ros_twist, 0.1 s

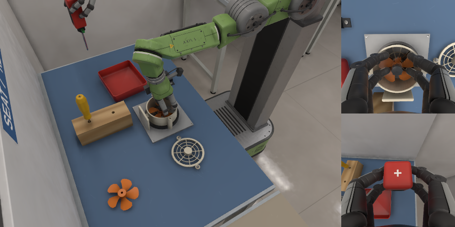R 724 -218 297, 70 6 -71, 8 -100 0, 35, tips 18 -26 146, 18 25 146, -18 25 146, -18 -26 146. L 559 144 68, -21 0 -98, 3 100 -1, 36, tips 18 26 146, 18 -26 147, -18 -25 146, -18 26 146. Base. Camera 819 655 747, -30 -54 -79, -88 48 1

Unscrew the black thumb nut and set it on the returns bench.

right_twist: {linear: {x: 0.001, y: -0.003, z: -0.001}, angular: {x: 0.00, y: 0.00, z: 0.00}}
right_gripper: {position: 0.020}
right_thumb: {thumb_x: 0.000, thumb_y: 0.000, thumb_z: 0.000}
right_index: {index_x: 0.000, index_y: 0.000, index_z: 0.000}
right_middle: {middle_x: 0.000, middle_y: 0.000, middle_z: 0.000}
right_ring: {ring_x: 0.000, ring_y: 0.000, ring_z: 0.000}
left_twist: {linear: {x: 0.022, y: 0.034, z: 0.001}, angular: {x: 0.02, y: -0.03, z: -2.16}}
left_gripper: {position: 0.036}
left_thumb: {thumb_x: 0.000, thumb_y: 0.000, thumb_z: 0.000}
left_index: {index_x: 0.000, index_y: 0.000, index_z: 0.000}
left_middle: {middle_x: 0.000, middle_y: 0.000, middle_z: 0.000}
left_ring: {ring_x: 0.000, ring_y: 0.000, ring_z: 0.000}
cmd_vel: {linear: {x: 0.000, y: 0.000}, angular: {z: 0.00}}
